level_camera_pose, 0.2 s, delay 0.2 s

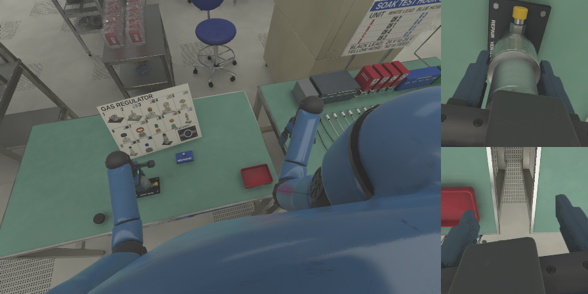R 321 739 452, 0 100 0, 92 0 39, 94. L -359 831 283, 0 100 0, -19 0 98, 57. Base. Camera 916, 0 87 49, 100 0 0
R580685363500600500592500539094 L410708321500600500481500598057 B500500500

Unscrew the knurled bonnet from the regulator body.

L410707320500600500412500547047
